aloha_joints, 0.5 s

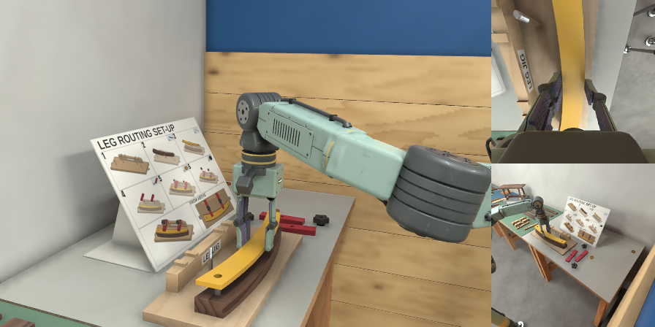R joints -52 99 79 107 -102 -98 49, 696 -21 88, 0 0 -100, -96 28 0, 38. Torso joints 619. Base. Camera 655 761 424, 8 -97 -23, -100 -9 2
[-0.906, 1.725, 1.381, 1.870, -1.775, -1.704, 0.861, 0.32, 0.619, 0.000, 0.000, 0.000]

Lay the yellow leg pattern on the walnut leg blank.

[-0.911, 1.704, 1.400, 1.883, -1.750, -1.690, 0.859, 0.24, 0.619, 0.000, 0.000, 0.000]
